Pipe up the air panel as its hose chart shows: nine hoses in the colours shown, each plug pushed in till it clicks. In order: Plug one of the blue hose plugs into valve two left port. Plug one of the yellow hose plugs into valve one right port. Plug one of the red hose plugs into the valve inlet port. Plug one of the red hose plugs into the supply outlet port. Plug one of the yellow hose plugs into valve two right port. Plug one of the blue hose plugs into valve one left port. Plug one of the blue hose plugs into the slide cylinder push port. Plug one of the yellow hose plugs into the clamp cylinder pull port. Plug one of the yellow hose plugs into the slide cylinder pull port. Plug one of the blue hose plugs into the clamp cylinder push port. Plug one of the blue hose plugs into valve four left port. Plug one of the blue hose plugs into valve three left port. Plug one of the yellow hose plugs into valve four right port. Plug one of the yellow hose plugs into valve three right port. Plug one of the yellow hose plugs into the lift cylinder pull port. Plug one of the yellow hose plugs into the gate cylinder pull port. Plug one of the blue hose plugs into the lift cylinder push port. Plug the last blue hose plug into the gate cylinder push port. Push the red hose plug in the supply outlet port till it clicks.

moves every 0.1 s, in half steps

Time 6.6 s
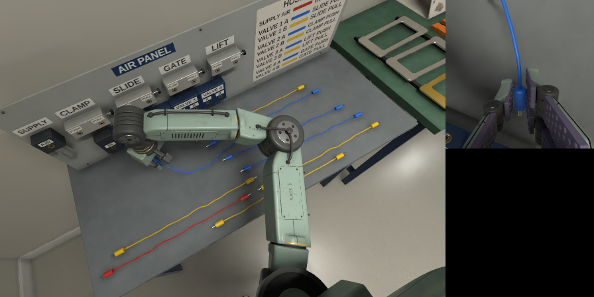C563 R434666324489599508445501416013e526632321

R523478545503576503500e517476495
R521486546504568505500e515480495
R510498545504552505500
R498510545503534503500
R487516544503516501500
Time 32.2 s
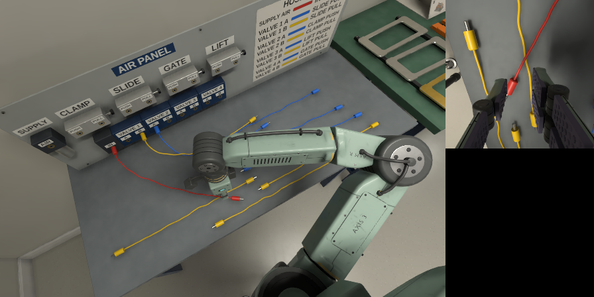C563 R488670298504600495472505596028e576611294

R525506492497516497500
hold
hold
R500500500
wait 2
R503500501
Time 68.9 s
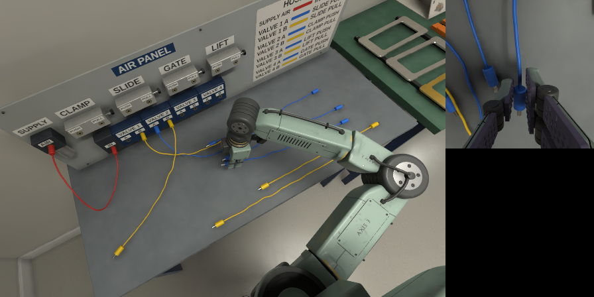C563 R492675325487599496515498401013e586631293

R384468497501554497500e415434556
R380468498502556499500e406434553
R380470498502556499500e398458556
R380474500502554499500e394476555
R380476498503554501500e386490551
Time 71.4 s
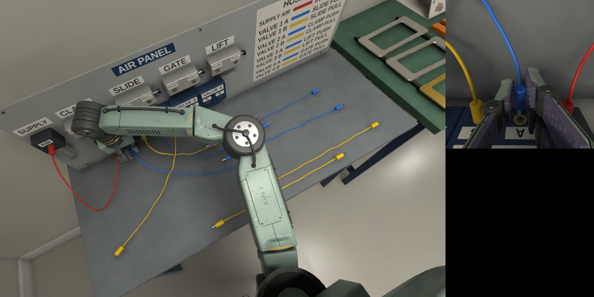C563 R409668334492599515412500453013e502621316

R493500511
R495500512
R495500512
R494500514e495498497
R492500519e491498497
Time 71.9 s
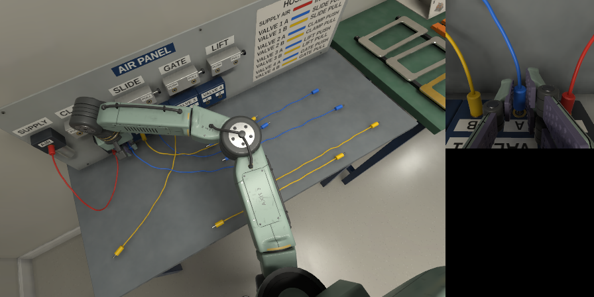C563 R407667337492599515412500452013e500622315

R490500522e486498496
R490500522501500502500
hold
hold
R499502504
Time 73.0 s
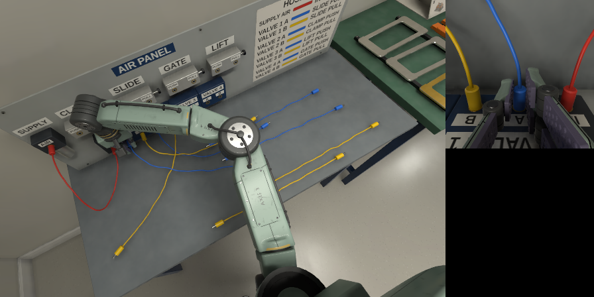C563 R406667338491598515412500452013e499622315

hold
R502500499500500500500
hold
hold
R499498498
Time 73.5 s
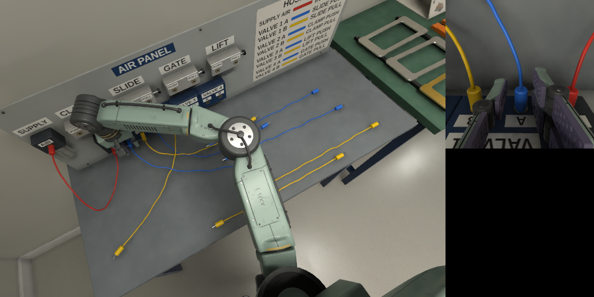C563 R407667338492599515412500453028e500622315

R503490491
R509480482
R524468471500504500500
R543460463498512501500e542470499
R570466469494530502500e568470502
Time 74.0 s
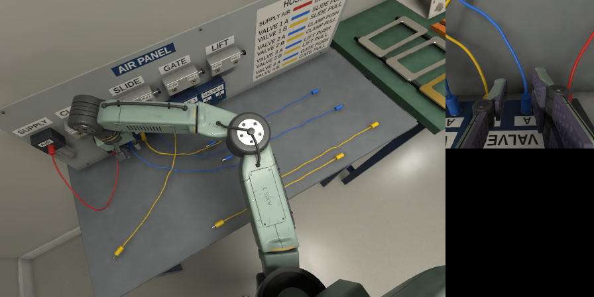C563 R413660332492599515409499458028e505618315

R596482480492548502500e591480502
R617498490490560503500e612490502
R625506496489566504500e616492496
R632508498489572504500e620492489
R633512497490572501500e619494479
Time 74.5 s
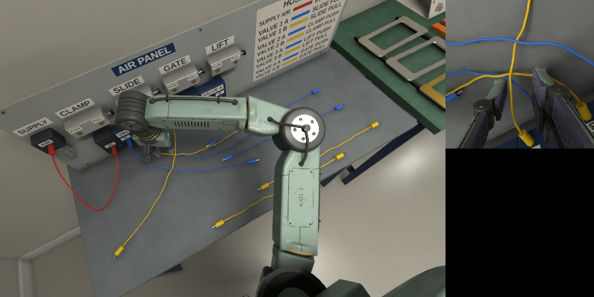C563 R444660330495599511401494514028e533614315

R632514498490572501500e615496472
R627516497490570501500e611498465
R629516497492572501500e609494455
R627520497491572499500e603496448
R630522499491572499500e599498441
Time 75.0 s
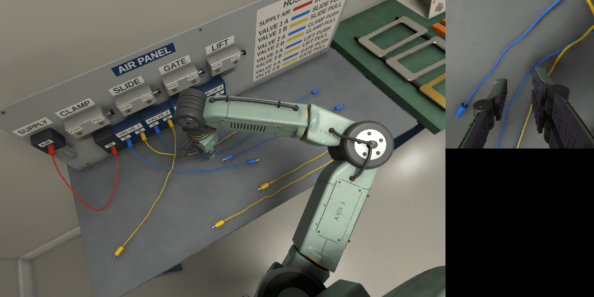C563 R477665329499600506429495570028e562613305

R628522499493570498500
R623522497494568495500
R616522496494566495500
R585518498497548497500e551498448
R558512498497532497500e532494462
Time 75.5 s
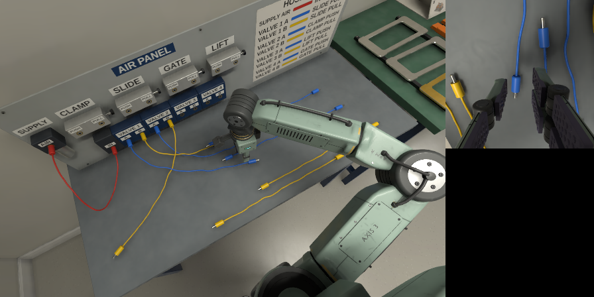C563 R505670329503600501474499597028e583614288

R525506500499514498500
hold
R500500500
hold
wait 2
R501514502
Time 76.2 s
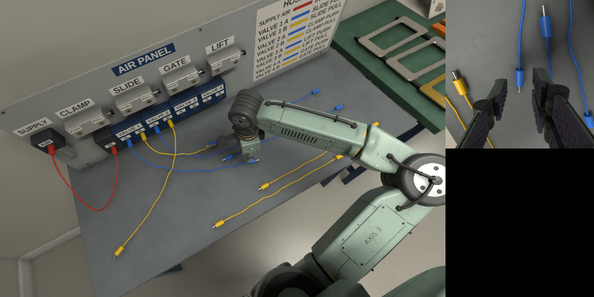C563 R507670329504600501478500598028e585613286

R503532501
R502550499
R502560499
R502554499
R502544499e501514504
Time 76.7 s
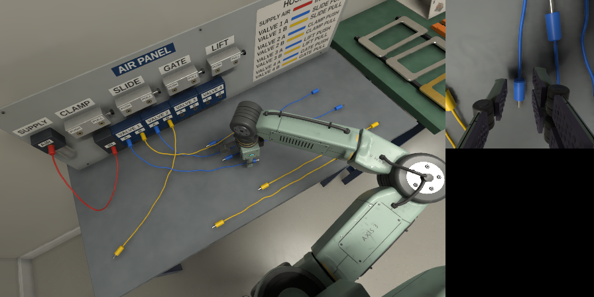C563 R508682329504600501478500598028e586619288

R499528498
R500516500500500500500
R500506500
R500502500
R500500500500500500472
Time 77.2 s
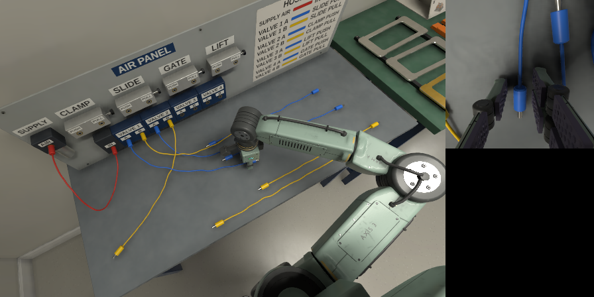C563 R508687329504600501478500598028e586620288

hold
hold
hold
hold
hold
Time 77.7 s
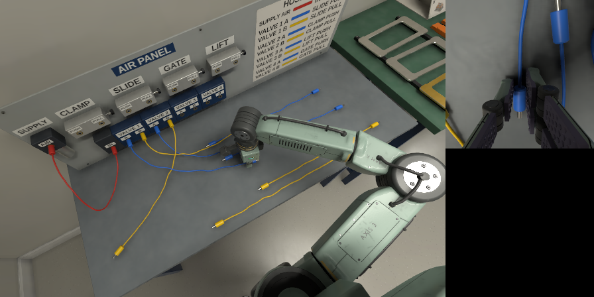C563 R508687329504600501478500598013e586620288

hold
hold
hold
hold
R500490500
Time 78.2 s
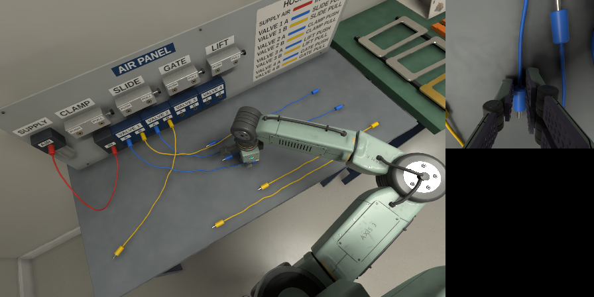C563 R508687329504600501478500598013e586620288

R496478499500498500500
R484456501499486503500
R467438502497472503500
R444424503497456505500
R428418504498444507500e453482538
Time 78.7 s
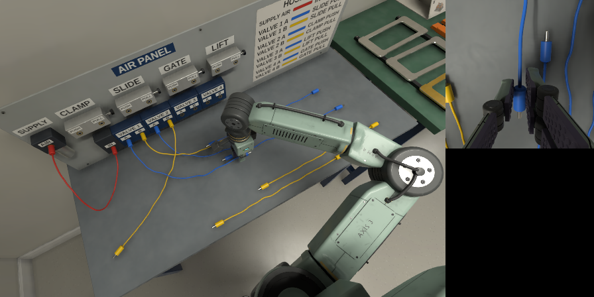C563 R499672329500600500455500590013e582618291

R419416503499436509500e444482543
R413416505499434509500
R409420506499434509500
R407424504501436510500
R404426503502434512500
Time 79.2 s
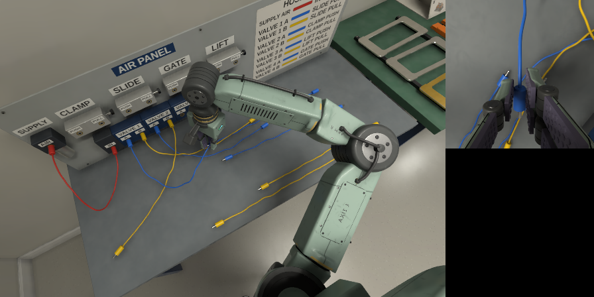C563 R476650330493600497413495549013e565614304

R405432505504436511500e415486537
R401438506506436511500
R395442506506434511500
R391448506506434513500
R389456506508436512500e395494521
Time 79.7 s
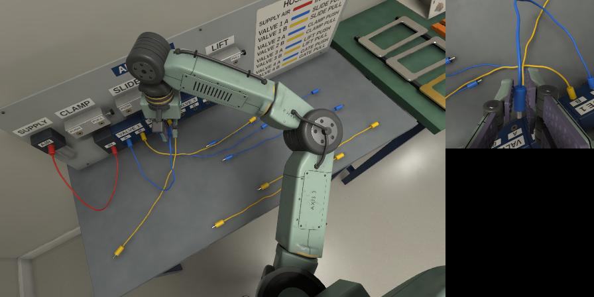C563 R449635331485599494402485491013e540613313

R389466508511438513500e397494514
R396478510510444512500e404500508
R416496520507460508500e422506504
R438510530506476506500
R462518537504488505500
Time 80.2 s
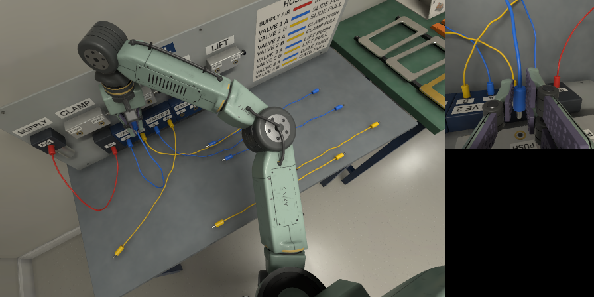C563 R427632335480598493414479454013e516613315

R477520539
R485518532
R490512520
hold
hold
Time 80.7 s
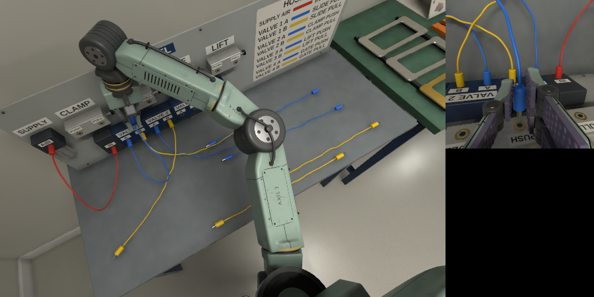C563 R424635341480598493414479454013e511615315

hold
hold
hold
R497500505
R493500511502498499500
R493500511
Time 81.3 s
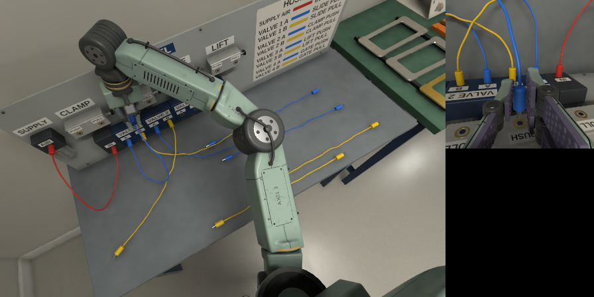C563 R423635342480598494414479453013e510615315

R495500510
R495500510
R494500513
R492500515
R493500517
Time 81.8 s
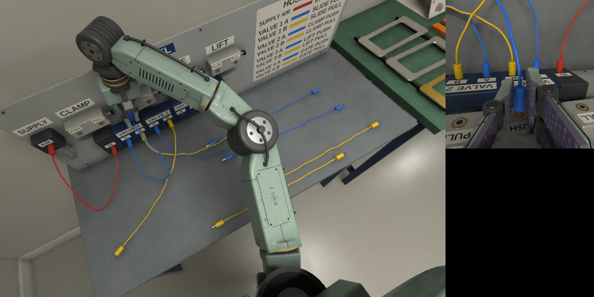C563 R422635345480598493414480453013e507615314

R490500520
R490500520
R491502518
hold
R499502504
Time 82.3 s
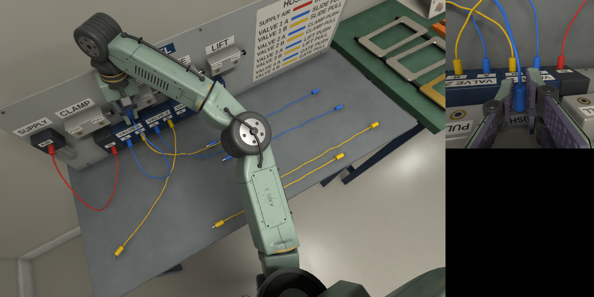C563 R421635347481598493414480453013e504615314

R501502497
hold
R501500497
hold
hold
R501500497498500501515
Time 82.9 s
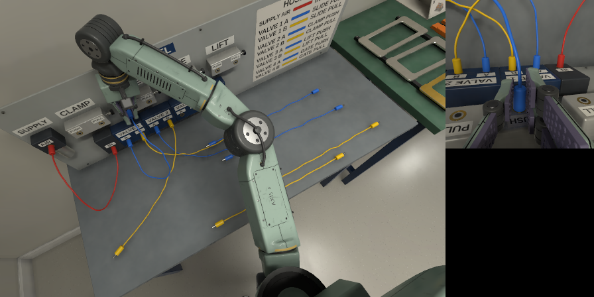C563 R421635347480598494414480453013e506615314

Re504494499
hold
hold
hold
hold
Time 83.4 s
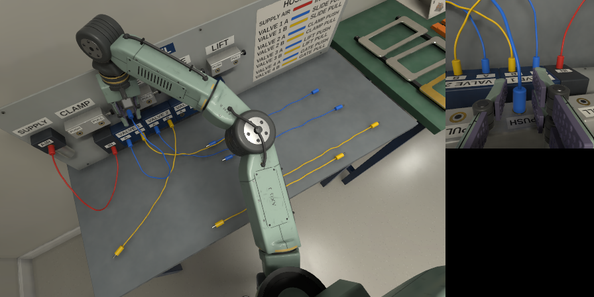C563 R421635347480598493414479453028e506614314

R503494497
R508486491
R515474476502498499500
R520462458502492499500
R515464434506476498500
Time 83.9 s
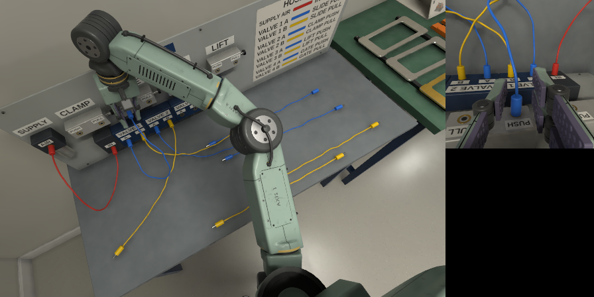C563 R424629340480598494416480449028e509612314

R497484413510456497500e513490496
R482508397511440496500e502500499
R472524387511430496500e490512503
R468536386511426496500e477520505
R467546384510422497500e470524505
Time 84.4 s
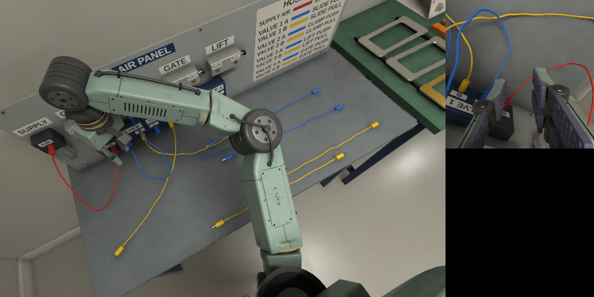C563 R419633312486599496458490410028e509613314

R469552390510424497500
R470560392510424497500
R471564396508426498500e452532501
R474568397507424496500e458510492
R475572401507424496500e457506491
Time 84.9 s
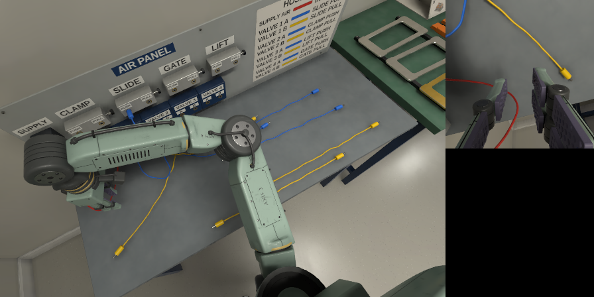C563 R412650285492600497526499403028e499619314

R475576401505424496500e444522490
R475576409503428497500e440534490
R476578413503428495500
R481564428503440497500
R486546448501456497500
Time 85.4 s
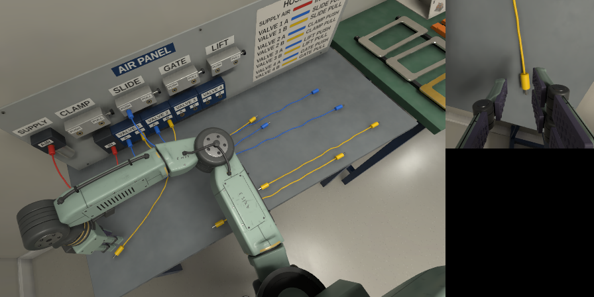C563 R406668263498600497576500436028e483627311

R493526473500476500500
R497510490
R499502498500498500500
R500500500
hold
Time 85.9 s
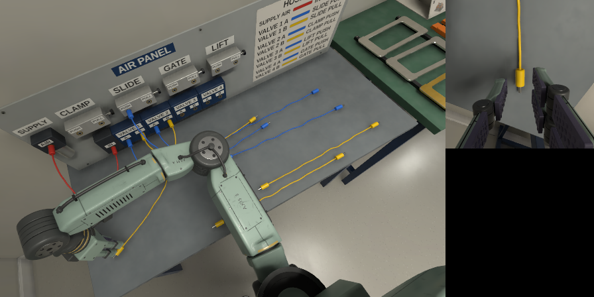C563 R405671260498600498581500441028e480629310

R500508500
R500522500
R500540500e504516505
R497554499e504522507
R499558498500498500500e502526506
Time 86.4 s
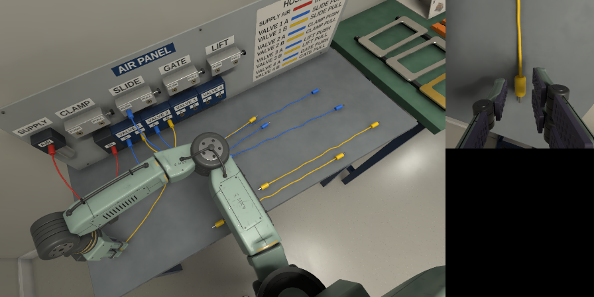C563 R405680260498600497581500441028e481632311

R499550498
R500536500
R500522500
R500512500
hold
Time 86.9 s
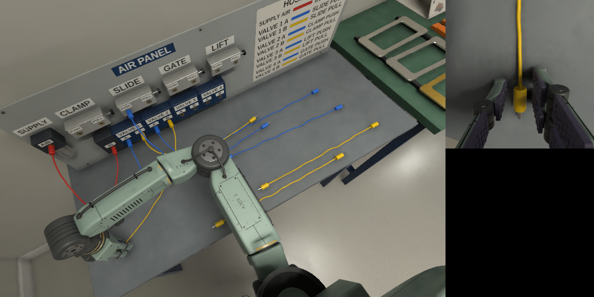C563 R405687260498600497581500442028e481637311

hold
R500498500500500500472
hold
R500500500
hold
hold
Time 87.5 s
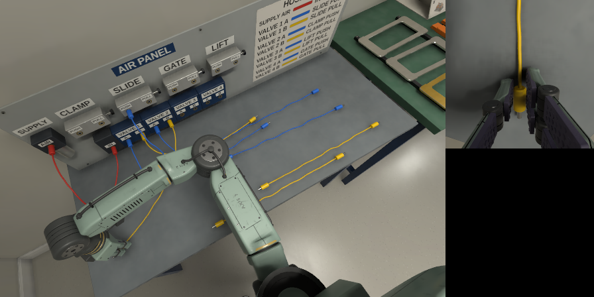C563 R405687260498600497581500442013e481637311

hold
hold
hold
hold
hold
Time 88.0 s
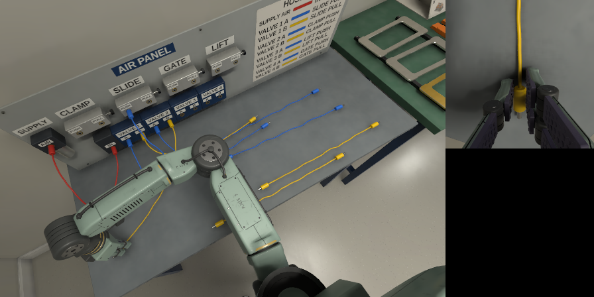C563 R405687260498600497581500442013e481637311

R500492500
R501480502500502500500
R504458511499514503500
R505440523499530503500e523466505
R510424539497548503500e534456508
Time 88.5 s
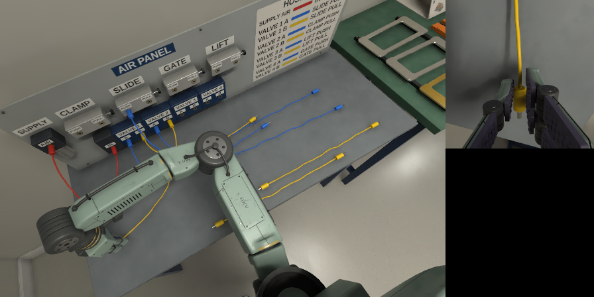C563 R406677263496600497572500431013e483633312

R514420550495562504500e543456509
R518416562494572502500e549456510
R518420562494572502500e548456506
R512420565492572502500e547454502
R512422570492574502500
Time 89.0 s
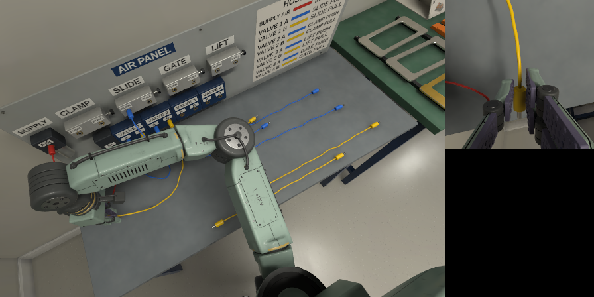C563 R410655280491599495515496401013e495621314

R506428572492572502500
R501430575492574502500
R500434578490572503500e522462491
R500436584490574503500e522462489
R499444589488572502500e515468489
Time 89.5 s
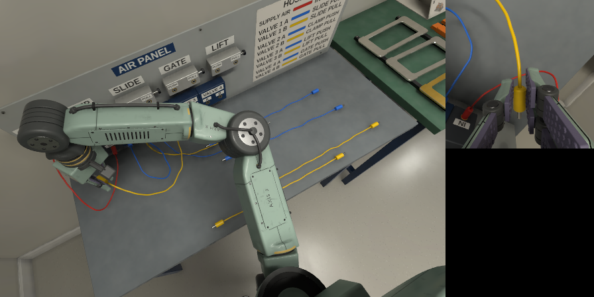C563 R410637300485599494451487414013e502612312

R499454590488572502500e510474491
R498466593488568502500e504482492
R495476590490562501500e498490492
R489492579492546502500e488498495
R485508564496526501500
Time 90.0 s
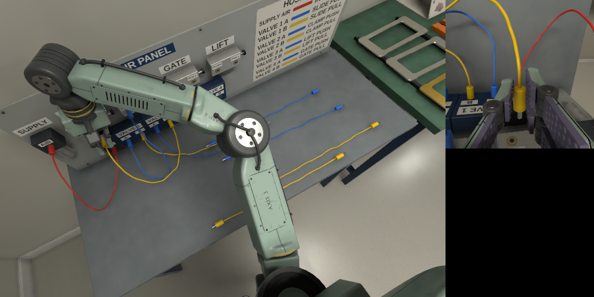C563 R409631322480598492415479451013e502608310

R482518550500510500500
R481520540
R485516526
R491510518501500502500
R494504508
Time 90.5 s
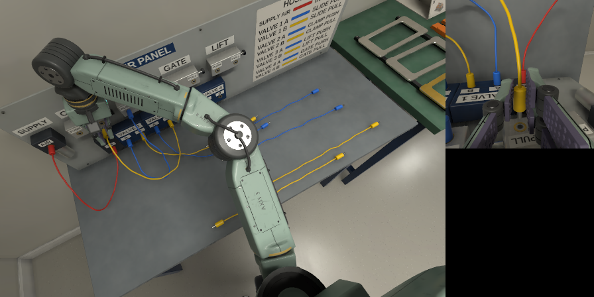C563 R405635331480598493414479454013e496611310

R499502503500500500500
hold
hold
R495498504
R492498509
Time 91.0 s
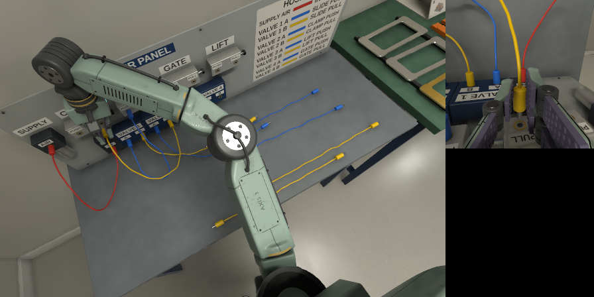C563 R404635331480598493414479454013e496611310

R491500511
R495500512
R495500510
R495500510
R492500513
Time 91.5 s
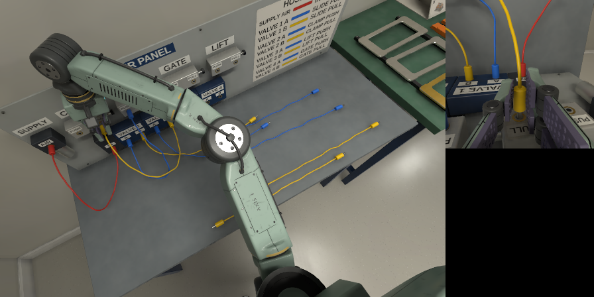C563 R403635334481598493414479454013e492611309

R491500518
R490500520
R490500520503500501500
hold
hold
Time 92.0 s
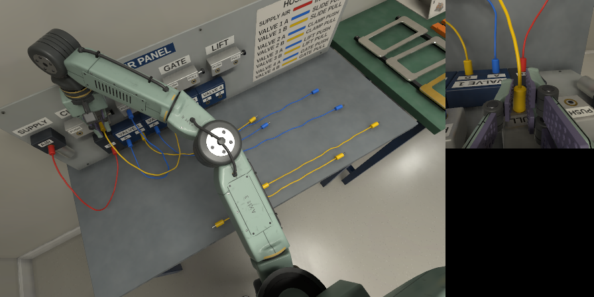C563 R401635337481598492414480453013e488612307

R499500503
R501500497e520494504
R503500495
hold
hold
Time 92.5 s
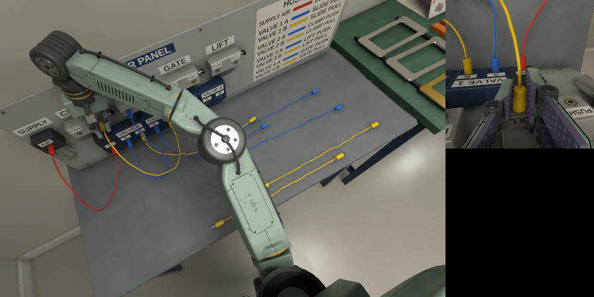C563 R401635337480598494414479454013e490611308

R503500497498500501515
hold
hold
R499500498499500498500
hold
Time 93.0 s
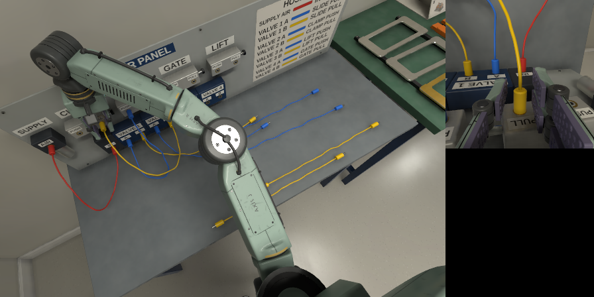C563 R402635336480598493414479454028e491611308

hold
R502498499
R505490494
R513480488
R531466480500504500500
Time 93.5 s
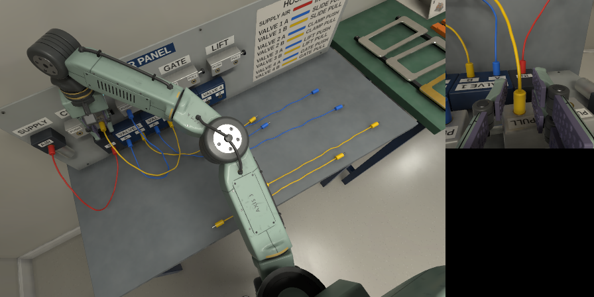C563 R404632334480598493414479454028e492610308

R551460475499508498500
R577470486499518496500e577476511
R599488502496528493500e594480512
R614506516493534492500
R620516521493538492500
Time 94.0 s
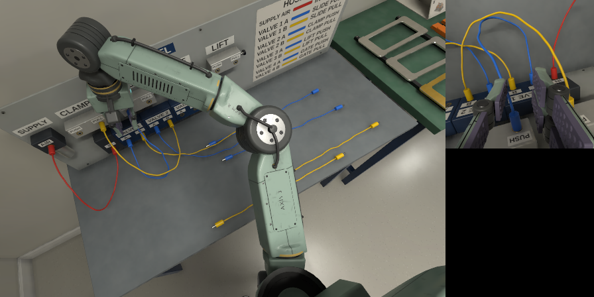C563 R427628334483598495405482474028e512605311

R624526526495540491500e609502505
R620530529494540489500e603500494
R622536533494542489500e599502489
R617540536497542490500
R615546539497540490500
